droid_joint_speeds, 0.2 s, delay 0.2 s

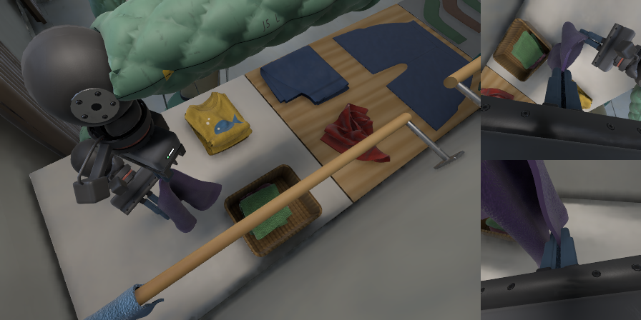R joints 21 -6 -5 86 39 -67 -51, 892 16 185, 49 69 -54, 82 -58 0, 3. L joints 87 26 -91 87 80 -92 33, 875 59 412, 6 12 -99, -46 -88 -14, 3. Torso joints 935. Base. Camera 1031 163 798, -42 6 -91, 4 100 5

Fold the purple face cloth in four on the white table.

[0.02, 0.10, -0.06, 0.09, 0.01, -0.10, -0.09, 1.00, 0.02, 0.06, -0.02, 0.17, -0.08, 0.00, 0.02, 0.98, 0.000, 0.000, 0.000, 0.00]
